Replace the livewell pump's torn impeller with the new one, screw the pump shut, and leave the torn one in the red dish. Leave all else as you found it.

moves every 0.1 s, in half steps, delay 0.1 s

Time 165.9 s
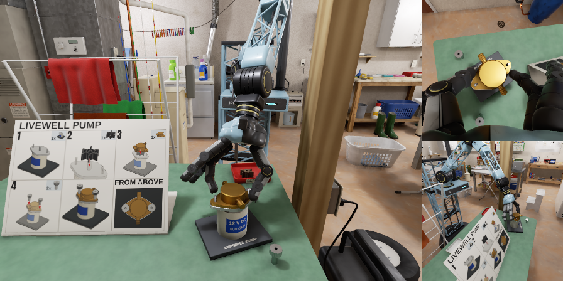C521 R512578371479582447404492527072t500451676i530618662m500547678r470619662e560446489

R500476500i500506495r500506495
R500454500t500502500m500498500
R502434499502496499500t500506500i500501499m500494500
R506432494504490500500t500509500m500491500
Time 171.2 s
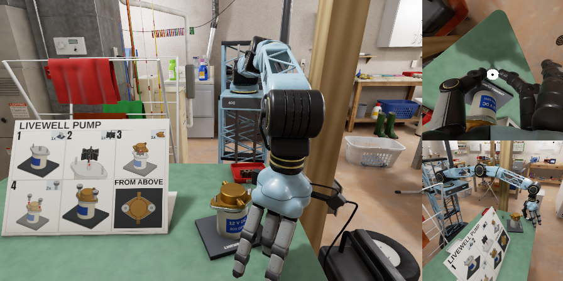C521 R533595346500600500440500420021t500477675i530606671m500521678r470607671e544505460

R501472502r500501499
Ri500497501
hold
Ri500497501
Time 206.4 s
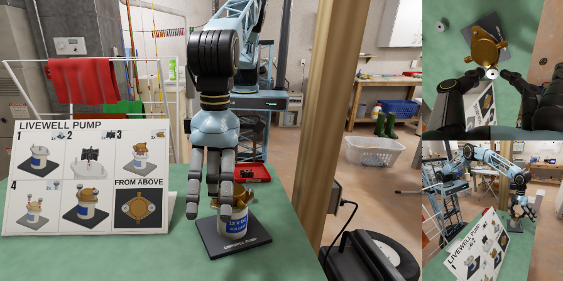C521 R501572366500600500497500400032t500471676i530624657m500526678r470625657e531470473

R500500500500408500500
R498500501500408500500
R498500501500406500500
R501500502500406500500
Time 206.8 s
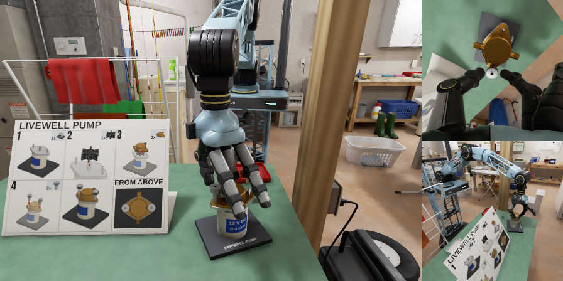C521 R501572366500600500566500425032t500471676i530624657m500526678r470625657e524469474

R500500500500406500500
R500502500500406500500
R498500501500406500500
R500500500500408500500
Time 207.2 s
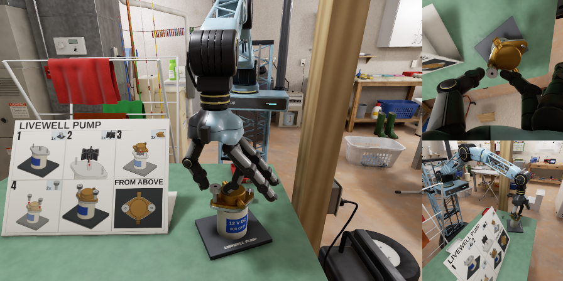C521 R501572366500600500597500475032t500471676i530624657m500526678r470625657e520469475

R500498500498408501500t500504500m500497500
R500500500498406501500t500505500m500496500
R498498501500424500500t500505500m500496500
R500500500500454500500t500504500m500496500
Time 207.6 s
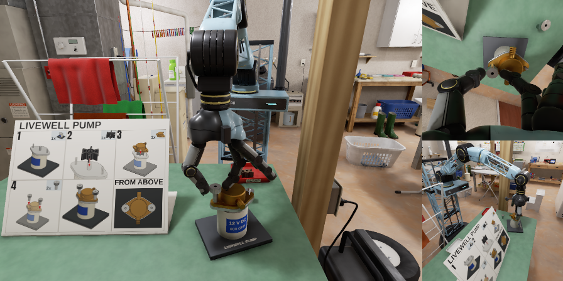C521 R501572366500600500591500541027t500474676i530624657m500524678r470625657e515469476

R502500499500500500500t500502499i500499501m500498499r500499501
R503498501500550500500t500504498i500495504m500493497r500495505
R500500500500584500500t500507497i500493506m500488496r500493506e528496493
R500500500500596500500t500508497i500492506m500490497r500493506
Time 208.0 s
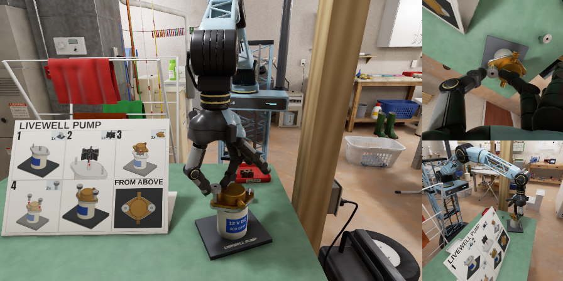C521 R501572366500600500589500545023t500475676i530623658m500522677r470624658e515470476

R501498502500596500500t500508498i500492506m500490497r500492506
R500498500500594500500i500492506r500492506
R500498500500594500500i500492505m500490497r500492506
R501500502500594500500i500492505r500492505
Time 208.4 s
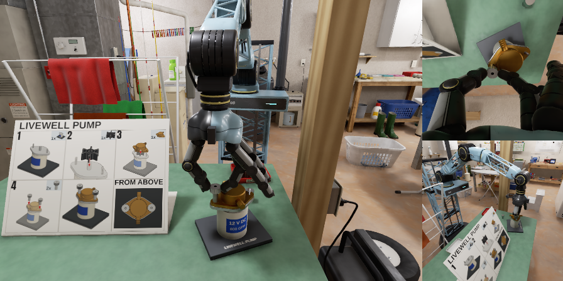C521 R501572366500600500596500471021t500477675i530612667m500521677r470613667e522469475

R501500502500594500500i500492505r500492505
R500498500500594500500t500508497i500492505r500494504
R502500499502594499500i500492505r500493504
R503500501499594498500i500493503r500496502
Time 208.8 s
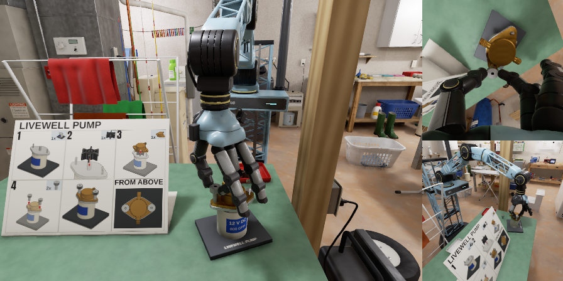C521 R501572366500600500556500417021t500477676i530602673m500521677r470604672e526469474

R503500501499594498500
R503498501500594500500i500497501r500498501
R502500499502594499500
R502498499500594500500e530506492
